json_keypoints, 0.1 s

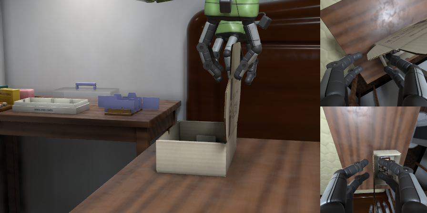R 535 71 208, -5 11 -99, -100 -3 4, 22, tips 18 -19 147, 18 19 146, -18 19 146, -18 -19 147. L 509 344 166, 1 -21 -98, -45 -87 18, 52, tips 18 34 147, 18 -34 147, -18 -34 146, -18 34 147. Base. Camera 661 -846 286, -26 95 -16, 96 27 0
{"right": {"points": [540.3, 57.1, 327.1, 555.7, 71.4, 207.1, 513.7, 70.0, 208.9], "thumb": [18.4, -19.2, 146.8], "index": [18.4, 18.8, 146.2], "middle": [-18.4, 18.9, 146.4], "ring": [-18.4, -18.8, 147.0]}, "left": {"points": [507.9, 368.6, 283.7, 492.8, 312.1, 172.8, 525.4, 375.3, 159.8], "thumb": [18.3, 34.2, 146.8], "index": [18.4, -34.1, 146.7], "middle": [-18.4, -33.8, 146.4], "ring": [-18.4, 33.8, 146.6]}, "base": [0.0, 0.0, 0.000]}

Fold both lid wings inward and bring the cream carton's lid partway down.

{"right": {"points": [540.8, 57.0, 322.3, 556.3, 71.3, 202.3, 514.1, 69.9, 204.1], "thumb": [18.4, -19.1, 147.4], "index": [18.4, 18.8, 145.9], "middle": [-18.4, 18.7, 147.1], "ring": [-18.4, -18.7, 147.1]}, "left": {"points": [508.8, 365.5, 283.6, 493.6, 308.4, 173.0, 525.0, 372.2, 159.5], "thumb": [18.3, 34.4, 146.7], "index": [18.4, -34.2, 146.7], "middle": [-18.4, -34.4, 146.4], "ring": [-18.4, 34.4, 146.5]}, "base": [-0.1, -0.2, 0.000]}
